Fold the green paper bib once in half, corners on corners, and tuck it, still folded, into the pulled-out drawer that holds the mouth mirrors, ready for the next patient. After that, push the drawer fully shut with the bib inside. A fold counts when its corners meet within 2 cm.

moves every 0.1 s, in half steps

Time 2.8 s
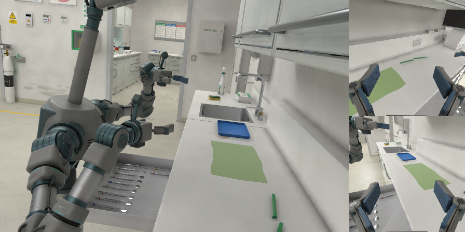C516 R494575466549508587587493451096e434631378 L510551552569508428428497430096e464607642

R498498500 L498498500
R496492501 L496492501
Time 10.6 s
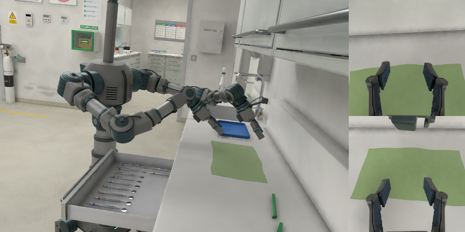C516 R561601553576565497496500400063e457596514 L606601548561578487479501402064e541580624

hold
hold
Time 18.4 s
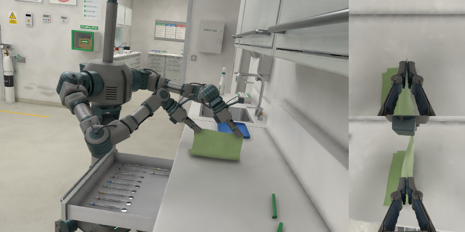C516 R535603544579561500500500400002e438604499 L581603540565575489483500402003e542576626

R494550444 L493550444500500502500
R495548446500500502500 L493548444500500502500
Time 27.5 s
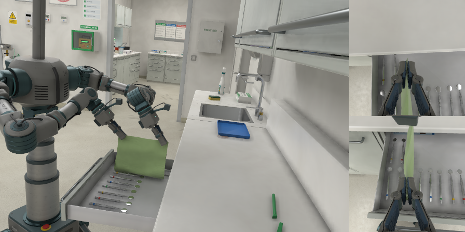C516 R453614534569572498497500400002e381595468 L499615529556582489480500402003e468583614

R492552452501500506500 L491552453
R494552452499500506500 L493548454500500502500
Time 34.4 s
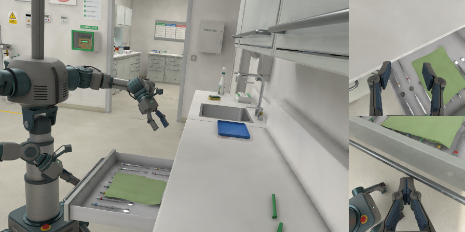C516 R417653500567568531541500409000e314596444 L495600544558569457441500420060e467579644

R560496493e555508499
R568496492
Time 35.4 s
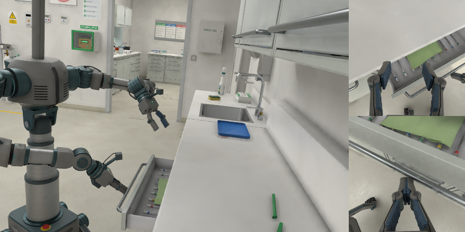C516 R467653495567568530541501409000e357597452 L495600544558569457441500420060e467579644

R601492485
R592492488
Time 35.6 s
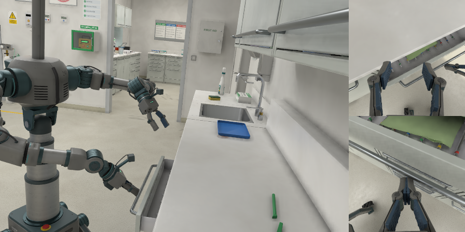C516 R479653493567568531541501409000e366597457 L495600544558569457441500420060e467579644

R578492489
R564492491
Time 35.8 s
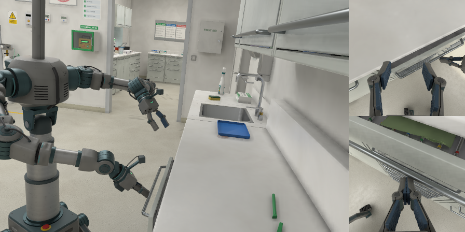C516 R488653492567568531541500409000e374598463 L495600544558569457441500420060e467579644

R553492491500502498500
R548492492
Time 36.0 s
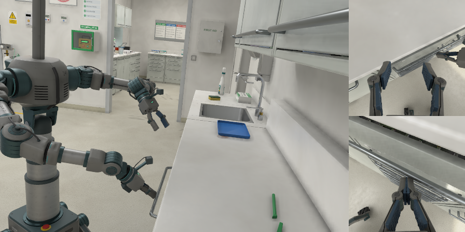C516 R495653491567568531541501409000e380598468 L495600544558569457441500420060e467579644

R540494494
R533494494
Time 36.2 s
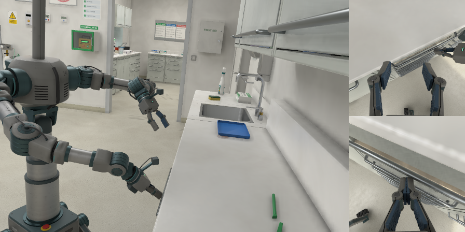C516 R500652491567568530541500409000e384598473 L495600544558569457441500420060e467579645

R526498496
R526496496
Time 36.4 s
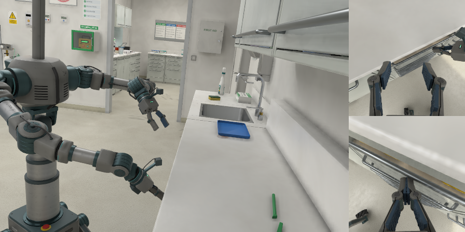C516 R502653490566568531541501409000e387598477 L495600544558569457440500420060e467579644

hold
R518488498
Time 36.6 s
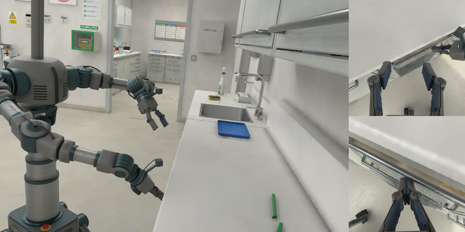C516 R502654490566568531541501409000e388598480 L494600544558569457440500420060e466579644

hold
hold
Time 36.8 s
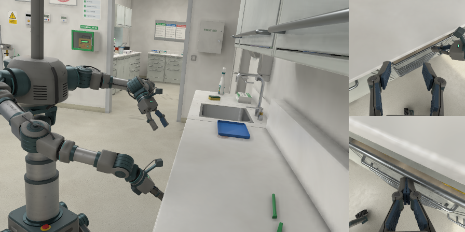C516 R502654490566568531541501409000e388598480 L495600544558569457440500420060e466579644

hold
hold
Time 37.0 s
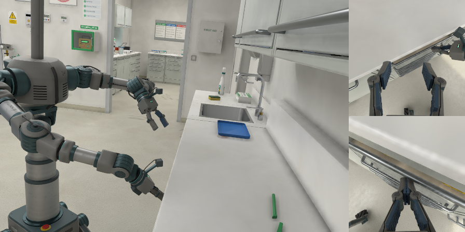C516 R502654490566568531541501409000e389598480 L495600544558569457440500420060e466579644

hold
hold
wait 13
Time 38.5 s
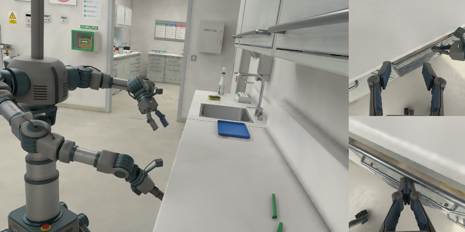C516 R502654490566568531541501409000e389598480 L495600544558569457440500420060e467579644

R488480503499502496510
R456476507499502496523
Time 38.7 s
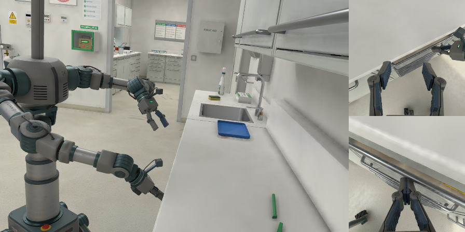C516 R502654490567568530541500409000e387598477 L495600544558569457440500420060e467579644

R429468511
R413466513500498498540
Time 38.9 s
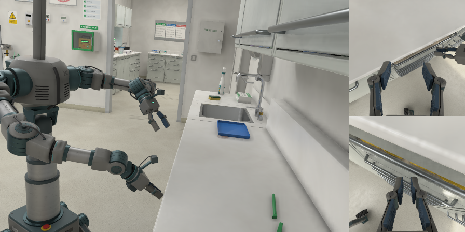C516 R496651491568567529540500408022e380596468 L496600544558570457440500420060e467579645

R411452514502498500538
R416446510
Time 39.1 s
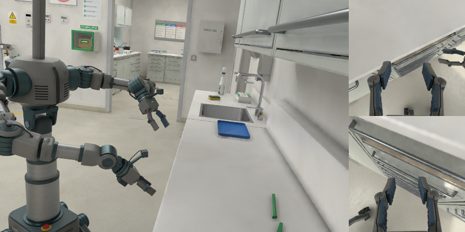C516 R487646492568567529540499408053e372593460 L495600544558569457440500420060e467579645

R444462507
hold
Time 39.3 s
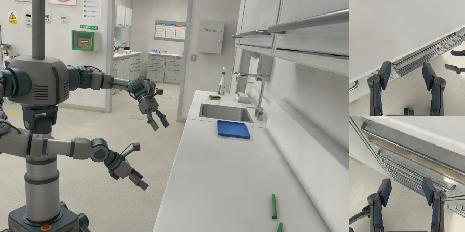C516 R481641493568567530540500408060e367591455 L495600544558569457440500420060e467579644

hold
hold
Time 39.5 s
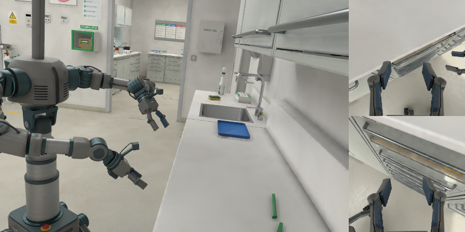C516 R480641493568567530540500409060e367591455 L495600544558569457440500420060e466579645

hold
hold
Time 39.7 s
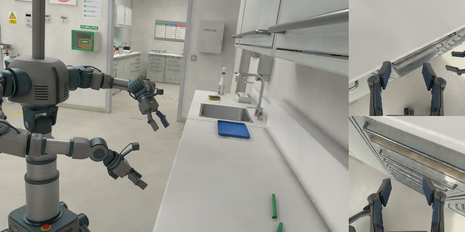C516 R480641493568567530541500409060e367591455 L495600544558569457440500420060e467579645

R494498499
R493498498
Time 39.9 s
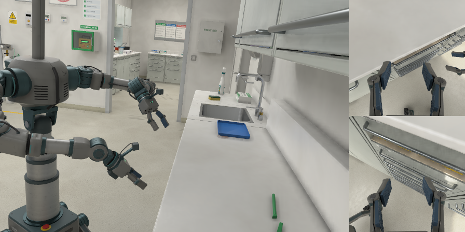C516 R480641493568567530541500409060e367591455 L495600544558569457440500420060e466579645

hold
hold
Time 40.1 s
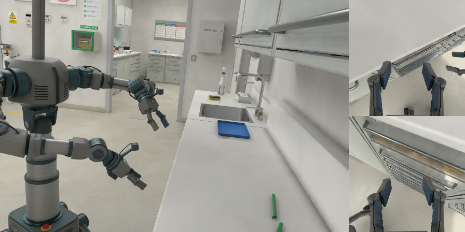C516 R480641493568567530541500409060e366591455 L495600544558569457440500420060e467579645

R496496501
hold
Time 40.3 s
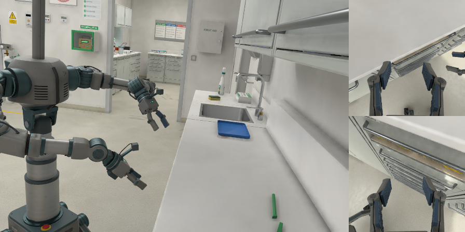C516 R480641493568567530541500409060e366591455 L495600544558569457440500420060e467579645

hold
hold
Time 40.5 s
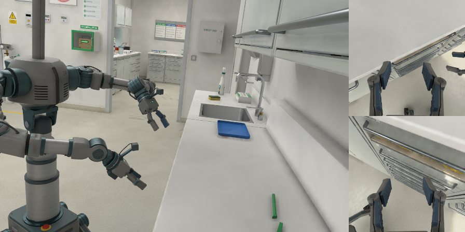C516 R480641493568567530541500409060e366591455 L495600544558569457440500420060e467579645

hold
hold
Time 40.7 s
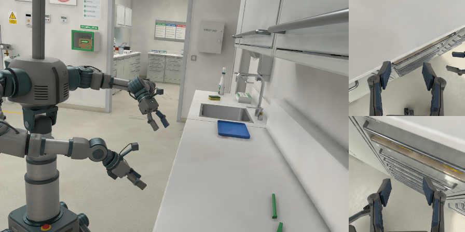C516 R480641493568567530541500409060e366591455 L495600544558569457440500420060e467579645

done
